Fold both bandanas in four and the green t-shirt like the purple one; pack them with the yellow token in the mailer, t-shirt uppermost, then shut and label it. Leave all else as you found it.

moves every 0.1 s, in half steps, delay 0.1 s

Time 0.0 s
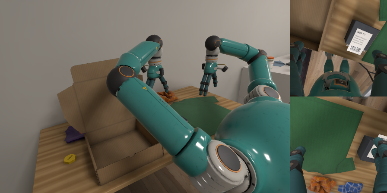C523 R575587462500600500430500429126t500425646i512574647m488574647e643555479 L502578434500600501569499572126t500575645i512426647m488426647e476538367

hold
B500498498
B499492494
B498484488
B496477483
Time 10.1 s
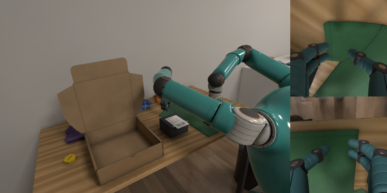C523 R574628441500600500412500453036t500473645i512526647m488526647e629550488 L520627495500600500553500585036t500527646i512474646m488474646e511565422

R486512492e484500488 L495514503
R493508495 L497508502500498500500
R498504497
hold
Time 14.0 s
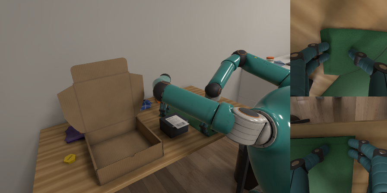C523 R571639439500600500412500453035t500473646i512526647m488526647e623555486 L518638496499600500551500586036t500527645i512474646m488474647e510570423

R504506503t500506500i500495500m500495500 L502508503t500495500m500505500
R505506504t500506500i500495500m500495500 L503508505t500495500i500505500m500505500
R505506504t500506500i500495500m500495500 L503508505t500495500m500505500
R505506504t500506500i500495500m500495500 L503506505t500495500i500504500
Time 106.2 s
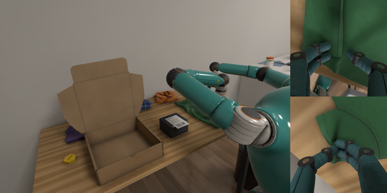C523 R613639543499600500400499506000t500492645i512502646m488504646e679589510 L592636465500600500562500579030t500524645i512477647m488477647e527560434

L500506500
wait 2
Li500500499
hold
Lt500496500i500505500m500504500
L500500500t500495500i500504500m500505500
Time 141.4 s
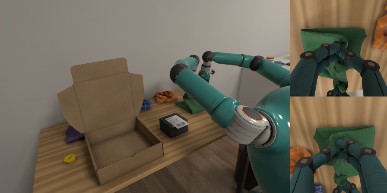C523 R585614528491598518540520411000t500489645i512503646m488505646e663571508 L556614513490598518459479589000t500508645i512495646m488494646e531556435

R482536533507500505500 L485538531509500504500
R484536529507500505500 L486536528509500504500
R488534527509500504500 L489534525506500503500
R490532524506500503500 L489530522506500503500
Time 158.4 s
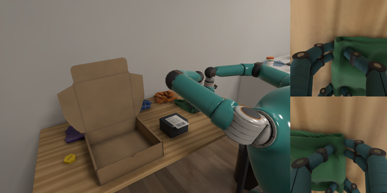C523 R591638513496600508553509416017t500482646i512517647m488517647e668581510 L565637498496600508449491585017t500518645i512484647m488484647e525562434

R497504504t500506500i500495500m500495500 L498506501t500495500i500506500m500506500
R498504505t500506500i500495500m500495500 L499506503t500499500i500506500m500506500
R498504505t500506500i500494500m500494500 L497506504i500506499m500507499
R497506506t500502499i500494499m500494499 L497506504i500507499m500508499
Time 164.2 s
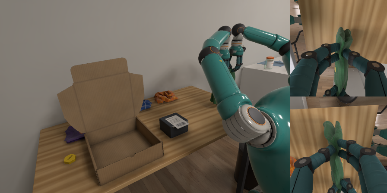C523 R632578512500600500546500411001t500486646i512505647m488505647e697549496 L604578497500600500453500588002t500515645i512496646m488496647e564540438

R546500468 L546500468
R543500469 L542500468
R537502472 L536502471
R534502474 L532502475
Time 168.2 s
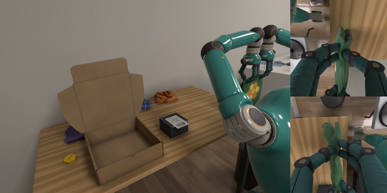C523 R657583483501600500547500412001t500486646i512505647m488505647e724556483 L630583469500600500453500588002t500515645i512496646m488496647e565534435

R494544517 L494544515e489528517
R484548534 L484548534499500498500
R482548538497500499500 L482546538
R480546538 L480544538497500499500
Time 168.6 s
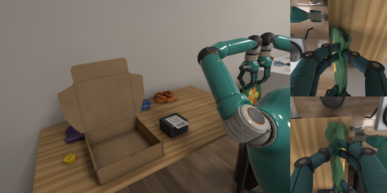C523 R656593487501600499547499412001t500486646i512505647m488505647e726559482 L629592472500600499453501588002t500515645i512496646m488496647e563540438

R480544538497502499500 L482544538496500497500
R480542538497502499500 L480544538496500497500
R478542539497500499500 L480544538
R478542539497500499500 L480542538497500499500
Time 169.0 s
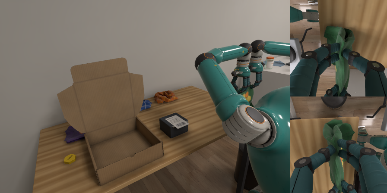C523 R652602495502600496547496412001t500486645i512505647m488505647e723560485 L625602480502600497453504588002t500515645i512496646m488496647e561547442

R478542539497500499500 L480542538496500497500
R478540539497500499500 L479540541
R478540539499500498500 L478540542499500498500
R478540539498500497500 L479540541496500497500
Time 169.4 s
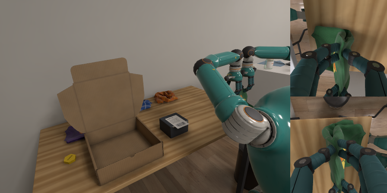C523 R647611503503600494547493412001t500486645i512505647m488505647e719561490 L620611489503600495453506588002t500515645i512496646m488496647e560554445

R479538541496500497500 L479540541496500497500
R478538542497500499500e470500519 L478540542496500497500
R478538542497500499500e468502520 L478538542496500497500e514524508
R476536543497500499500 L478538542496500497500
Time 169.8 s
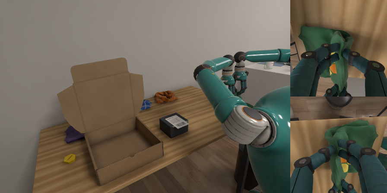C523 R643620512505599491547490412001t500486645i512505647m488505647e712562495 L616619498505599491454510588002t500515645i512496646m488496647e562562448

R478536542496500497500 L478536542497500499500
R477536540496500497500 L479538541497500499500
R478536539 L480536538497500499500
R483532535499500498500 L483532535497500499500
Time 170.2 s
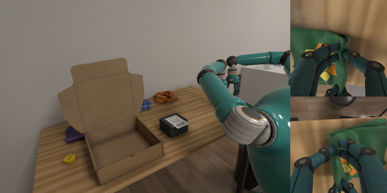C523 R638628521507599488547486413001t500486645i512505647m488506647e704564500 L611627507506599488454513588002t500515645i512496646m488496647e567568450

R484528529 L485528531
R486522524 L489524525
R489518517 L490518519
R495512512 L493512513
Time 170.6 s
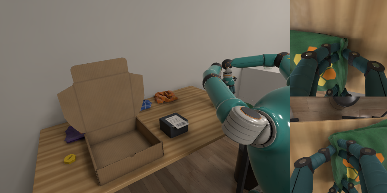C523 R635633527507599487547485413001t500486645i512505647m488506647e698567503 L608633513507599487454514587002t500515645i512496646m488496647e574575451

R497508506 L495508507
hold
R498500501
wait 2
R500500500499502503500t500528484m500478487 Lm500522488
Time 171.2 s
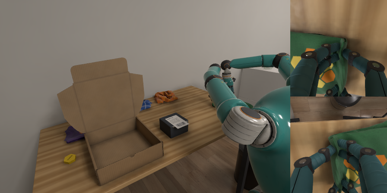C523 R634635528507599488547486413001t500486645i512505647m488506647e697568504 L607634514506599487454514588002t500515645i512496646m488496647e577577451

Rt500517491i500490493m500490493 Lt500484492i500508494m500509494
R499502503501500502500t500493499i500515500m500514500 L499500503502500499500t500506499i500484500m500484500
R497500506504500503500t500475501i500532500m500529500 L497500506504500500500t500523501i500468500m500468500
R495500507504500503500t500471501i500531500m500528500 L496500509505500502500t500527501i500469501m500469500
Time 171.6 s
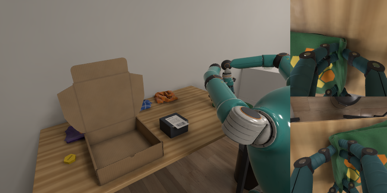C523 R634635529506599488546486412004t500487644i512508646m488509646e697568503 L607634514507599488454514588006t500515644i512492646m488492646e577577451

R495500507504500503500i500523499m500523499 L498500508504500503500i500478500m500477500
R497500506504500503500t500492499i500510499m500511499 L498500508504500503500t500508500m500490500
R498500508505500502500t500499500i500503500m500505500 L497500506504500503500t500501500i500496500m500496500
R496500509505500502500 L497500506504500503500i500499500
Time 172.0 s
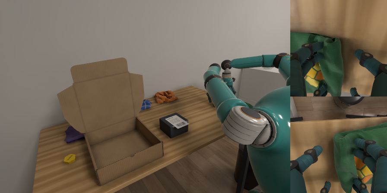C523 R633635530504599491547490412062t500459645i512539646m488538646e697568503 L606634516505599491453510588062t500541645i512462647m488462647e577577451

R495500507504500503500 L495500507504500503500
R497500506504500503500 L496500509505500502500
R497500506504500503500e499492498 L496500509505500502500
R495498507504500503500 L497500506504500503500
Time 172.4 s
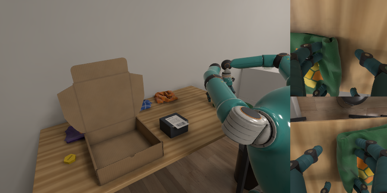C523 R632635532502600494547493412062t500460646i512539647m488539647e698568503 L605634518504600494453507588062t500540645i512461647m488461647e576577451

R495498507504500503500 L497500506504500503500
R497500506505500502500 L497500506504500503500
R498500508505500502500 L495500507504500503500
R496500509504500503500 L495500507505500502500
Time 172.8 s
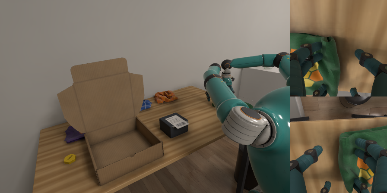C523 R631635534501600497547497412062t500460646i512539647m488539647e697567503 L604634519502600497453503588062t500540645i512461647m488461647e576576451

R495500507504500503500 L498500508505500502500
R497500506504500503500 L496500509504500503500
R497500506504500503500 L497500506504500503500
R498500508504500503500 L495498507504500503500
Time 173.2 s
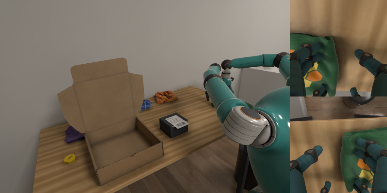C523 R630635535499600500547500412062t500460646i512539647m488539647e698568503 L603634521500600500453500588062t500540645i512461647m488461647e576576451

R496500509505500502500 L494498510505500502500
R495496512506500503500 L495496512506500503500
R492492514507500505500 L493492513507500505500
R492484511509502504500 L494484510507500505500
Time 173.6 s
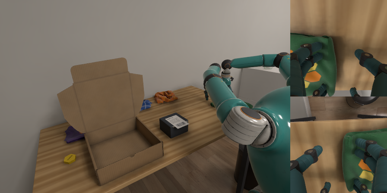C523 R630634537497600503547504412062t500460646i512539647m488539647e698568503 L602634523498600504453496588062t500540645i512461647m488461647e576576451

R495474507509502504500 L495476507509500504500
R497462504506500503500 L496462505508500502500
R500450500504500503500 L500450500505500502500
R504440495504500503500 L504440495504500503500
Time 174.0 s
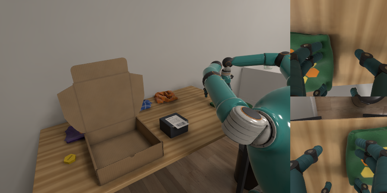C523 R628629539494599509546511412062t500460646i512539647m488539647e699566502 L601628525495599510454489588062t500540645i512461647m488461647e574571451

R508434489504500503500 L506434490504500503500
R511430483e513472486 L507430484
R510432481 L510432481
R509446483 L508446482
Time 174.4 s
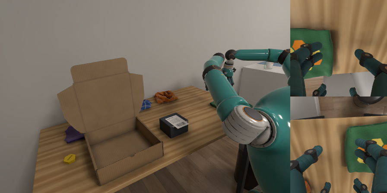C523 R630615537493599512546514412062t500460646i512539647m488539647e702562500 L602614523494599513454486587062t500540645i512461647m488461647e573563449

R509462488 L507462487
R503480494 L503480494
R501494497
hold
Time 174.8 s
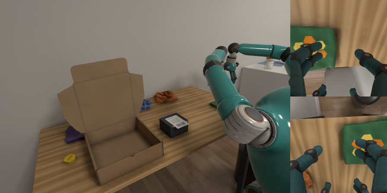C523 R631606535493599512546514412062t500460646i512539647m488539647e703559498 L604606520494599513454486588062t500540645i512461647m488461647e573558447

hold
B501500500
B509503499
B523508496
B538512494
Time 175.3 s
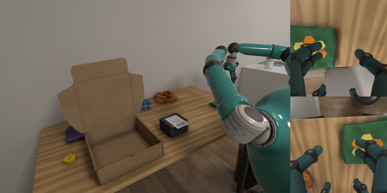C523 R631606535493599512546514412062t500460646i512539647m488539647e702559499 L603605521494599513454486588062t500540645i512461647m488461647e572558448

B545515493
B544514493
B535511494
B519506497
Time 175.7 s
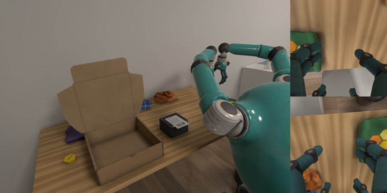C523 R620607548493599512544513411062t500460646i512539647m488539647e691559510 L591606534494599512455486588062t500540645i512461647m488461647e560558462

hold
hold
hold
hold
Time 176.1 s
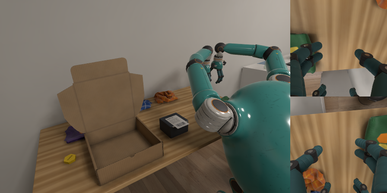C523 R617606551493599512543513411062t500460646i512539647m488539647e688559513 L589605537494599513456486589062t500540645i512461647m488461647e557558466

hold
hold
hold
R496500500t500495500i500505500m500505500 L495498498t500505500i500495500m500495500
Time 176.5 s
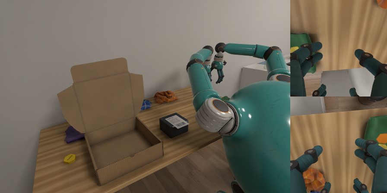C523 R617606551493599512543514411062t500460646i512539647m488539647e688559513 L589606538494599513456486589062t500540645i512461647m488461647e557558465

R488498500t500491500i500509500m500509500 L484498495501500502500t500509500i500491500m500491500
R479496500503500501500 L470496491500500504500
R470494499 L456492488500498504500
R456494499504498503500 L441488485500498504500
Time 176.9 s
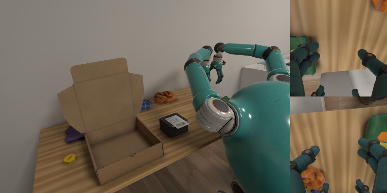C523 R615606551493599512544514411076t500453646i512546647m488546647e686559514 L586605537493599513456485589077t500547645i512454647m488454647e553557465

R447494500504498503500 L427488484499498507500
R441494501505498502500 L417490482500498509500
R438494500505498502500 L412490482500498509500
R436494501505498502500 L411492481499498510500
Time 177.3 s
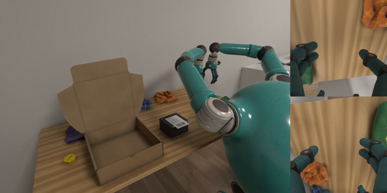C523 R604605552492599515544517412079t500451646i512548647m488548647e678558517 L571603533488598513456482588080t500549645i512452647m488452647e539552462

R436496501505500502500e449490508 L412494482499500510500
R436498501506498503500e450488505 L412494485500500509500
R438498500506498503500 L412496485500498509500
R436498501 L412498485500498509500
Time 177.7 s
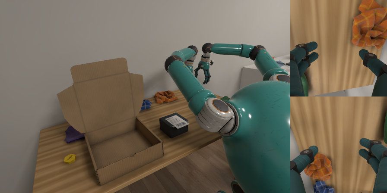C523 R591604552490598519545521413079t500451646i512548647m488548647e667556519 L552601529481597513456479588080t500549645i512452647m488452647e526550457

R437498503504500503500 L413498487501498511500
R437500503506500503500 L410500491501498511500
R439502502507500505500 L412502490500498512500
R436502501506498503500 L413504491500498512500
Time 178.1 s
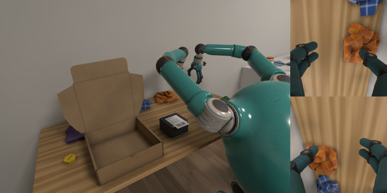C523 R577603553489597522545525414079t500451646i512548647m488548647e655556520 L532601527474595514457475587080t500549645i512452647m488452647e515549452

R437504503506498503500 L413506491501500511500
R437506503506500503500e446498493 L412510494503500510500e466500476
R438506505506500503500 L411512497502500512500
R437504503506500503500 L412512499502500512500
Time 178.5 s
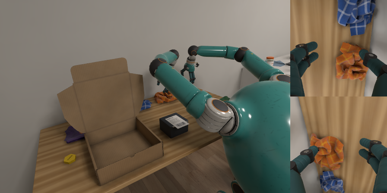C523 R563604553486595526545530416079t500451646i512548647m488548647e643557519 L513602525466593514458471586080t500549645i512452647m488452647e507550446

R438508505506500503500 L412516499502500512500
R440508504506500503500 L415518499503498510500
R445508503505500504500 L419518499503498510500
R454508503505500504500 L434514500502500508500
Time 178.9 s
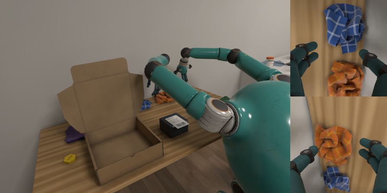C523 R550606554484594530544534417079t500451646i512548647m488548647e631558517 L494606524459590516460467586080t500549645i512452647m488452647e501552443

R463506504 L448512501501500506500
R476504502503500501500 L464508502501500506500
R485502502 L480506502
L491502500
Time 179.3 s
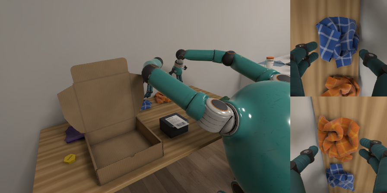C523 R542607555483593532544537418079t500451646i512548647m488548647e623560514 L482608524454587517462464585080t500549645i512452647m488452647e498555441

R498500501501500502500
hold
hold
L505500502499504498500t500494500i500504500m500504500
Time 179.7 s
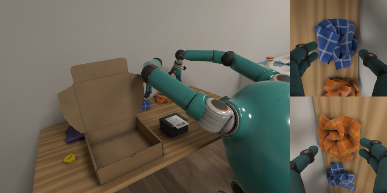C523 R541607555482593533543538418079t500451646i512548647m488548647e622561514 L481609525454587517462463585080t500549645i512452647m488452647e498555441

L510500506496508497500t500487500i500512500m500511500
L517502509494514497500t500488500i500512500m500511500
L524504514492520493500t500489500i500512500m500512500
L530508517491526491500t500489500i500512500m500512500
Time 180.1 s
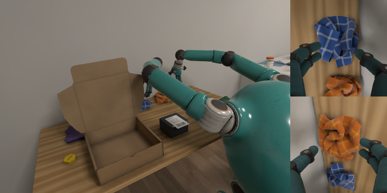C523 R541607555482593533543538418079t500451646i512548647m488548647e622561514 L483609526456588517467466588061t500539645i512461647m488460647e499555442

L533510518488528491500t500489500i500512500m500512500
L533512518487530489500t500496500i500503500m500504500
L533512518487530489500t500492498i500506498m500507498
L531516519488530491500t500497500i500504500m500504500
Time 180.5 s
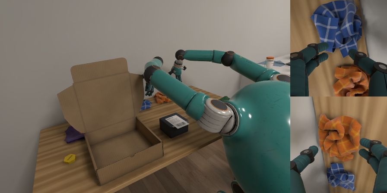C523 R541607555482593533543538418079t500451646i512548647m488548647e622561514 L490611529466592517484476596037t500527645i512473647m488472647e501557445

L531518519488530491500t500493499i500506499m500506499
L531518519488530491500t500484495i500513497m500513497
L529518518488532491500t500498500i500501500m500502500
L529520518490532490500t500505502m500498501
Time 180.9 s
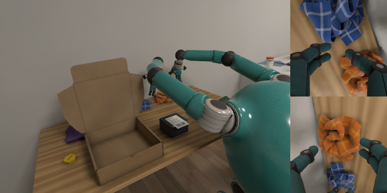C523 R541607555482593533543538418079t500451646i512548647m488548647e622561514 L497614533476596515504486599021t500518644i512480645m488480645e505561451

L528524517492532490500i500495502
L528528517494532490500
L525530516494532490500
L524532514495528491500
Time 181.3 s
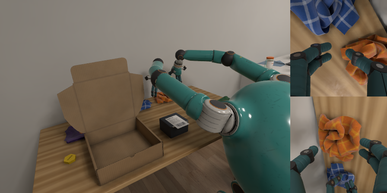C523 R541607555482593533543538418079t500451646i512548647m488548647e622561514 L503619537487598513527491596027t500522645i512478646m488479646e509566455

L519528514496524493500
L514522508497518495500
L509512504498512497500
L502506503
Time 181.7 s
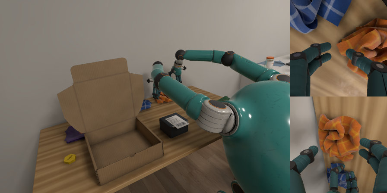C523 R541607555482593533543538418079t500451646i512548647m488548647e622561514 L508625540495599511544492590027t500523645i512478646m488478646e513571459

L501502502
hold
hold
L500500500502496499500t500497500i500503500m500503500
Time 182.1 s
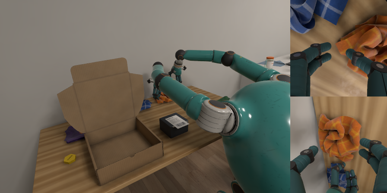C523 R541607555482593533543538418079t500451646i512548647m488548647e622561514 L508626540496599511546492589027t500523645i512478646m488478646e514572459

L501500502501490497500t500493498i500505499m500504499
L505502504501482497500t500498500i500503500m500502500
L506506506503474496500t500492497i500506498m500506498
L507508508503472496500t500501501i500500501m500500501
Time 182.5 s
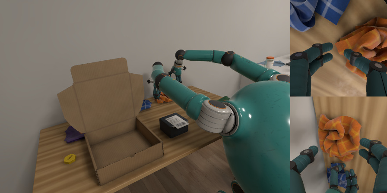C523 R541607555482593533543538418079t500451646i512548647m488548647e622561514 L509626541496599512539491592020t500518645i512482646m488481646e514572460

L505510509502472495500t500502501i500499501
L507512508502472495500
L507516508502472495500
L508522510503474496500
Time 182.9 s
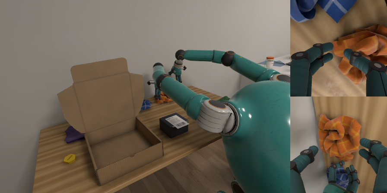C523 R541607555482593533543538418079t500451646i512548647m488548647e622561514 L510628542497599512518488598020t500519645i512482647m488481647e516573461

L506528510503474496500
L502530508500478496500
L503526505501486497500
L502514503502494499500
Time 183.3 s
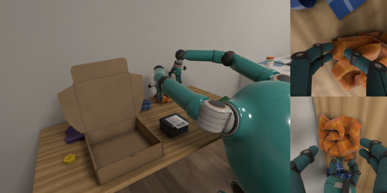C523 R541607555482593533543538418079t500451646i512548647m488548647e622561514 L511634544498599513500487599020t500519645i512482647m488481647e518577462

L500504500500498500500
L500500500
hold
hold
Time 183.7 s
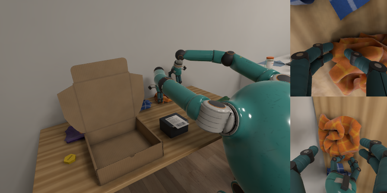C523 R541607555482593533543538418079t500451646i512548647m488548647e622561514 L511636545498599513496487599020t500519645i512482647m488481647e519578463

hold
L500506500
L501510502
L499514503
L499512503
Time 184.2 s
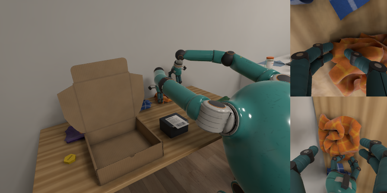C523 R541607555482593533543538418079t500451646i512548647m488548647e622561514 L511637545498599513497487599020t500519645i512482647m488481647e519579463

L500510500
L500510500
Li500499500
hold
